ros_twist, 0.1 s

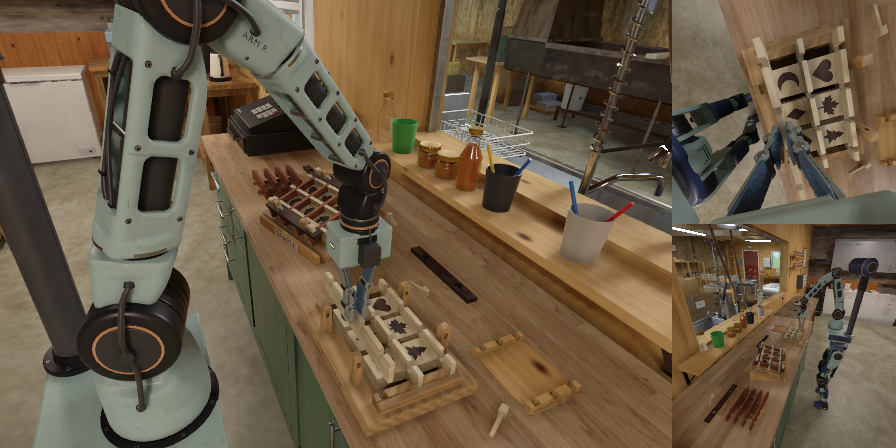R 367 88 137, 1 0 -100, 100 -1 1, 9. Base. Camera 85 -436 650, 36 79 -49, 91 -41 2

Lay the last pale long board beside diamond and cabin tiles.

twist: {linear: {x: -0.006, y: 0.004, z: -0.060}, angular: {x: 0.00, y: 0.00, z: 0.00}}
gripper: {position: 0.000}
cmd_vel: {linear: {x: 0.000, y: 0.000}, angular: {z: 0.00}}
